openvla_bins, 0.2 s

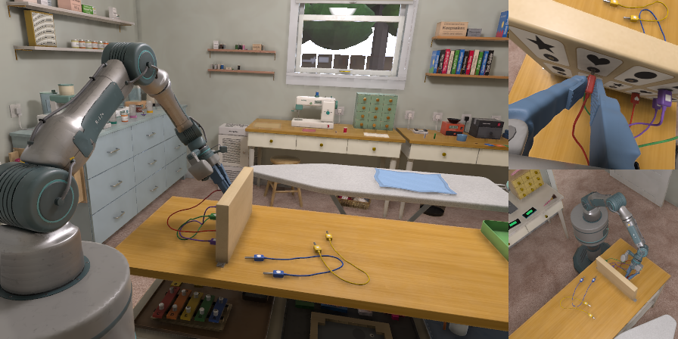R -100 73 1280, 54 83 15, -20 30 -93, 12. Base. Camera 1382, 4 -95 -30

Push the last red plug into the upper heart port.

135 129 127 128 128 127 0 128 128 128
